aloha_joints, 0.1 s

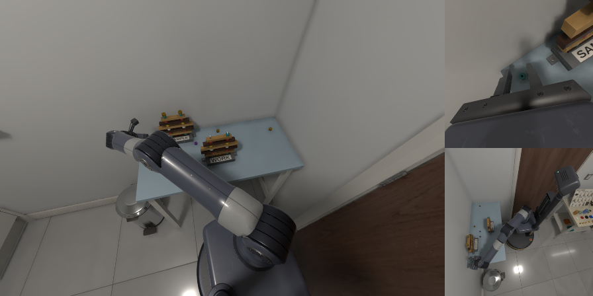R joints -44 79 30 -49 58 -94, 686 400 52, 66 -25 -71, -34 -94 1, 34. Torso joints 462. Base. Head -14 53. Camera 14 137 719, 59 -15 -79, -25 -97 0
[-0.760, 1.387, 0.528, -0.847, 1.012, -1.641, 0.31, 0.462, 0.000, 0.000, 0.000, -0.249, 0.918]

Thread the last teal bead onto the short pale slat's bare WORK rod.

[-0.761, 1.395, 0.525, -0.850, 1.008, -1.634, 0.31, 0.461, 0.000, 0.000, 0.000, -0.248, 0.918]
